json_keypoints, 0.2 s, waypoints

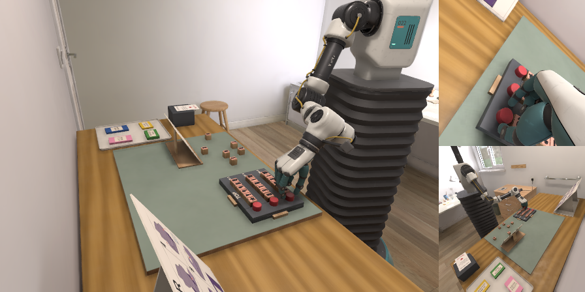R 433 -486 56, 0 0 -100, 34 -94 0, 18, tips 15 24 124, 16 70 125, 6 43 74, -10 40 66, -22 39 60. Base. Camera 1091 -759 534, -89 9 -44, 9 100 2
{"arm": {"points": [432.9, -486.3, 175.8, 426.8, -468.8, 55.7, 439.6, -504.2, 55.8], "thumb": [15.3, 23.9, 124.4], "index": [15.6, 69.6, 125.3], "middle": [6.1, 43.5, 74.1], "ring": [-9.9, 40.3, 66.5], "little": [-21.6, 39.2, 60.0]}, "base": [0.0, 0.0, 0.000]}

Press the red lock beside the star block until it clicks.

{"arm": {"points": [433.8, -486.3, 170.1, 427.5, -468.1, 50.1, 439.9, -504.0, 50.0], "thumb": [15.1, 23.7, 124.3], "index": [15.4, 70.0, 125.5], "middle": [6.0, 43.5, 73.6], "ring": [-9.7, 40.3, 66.8], "little": [-21.3, 39.2, 60.3]}, "base": [0.1, -0.4, 0.000]}
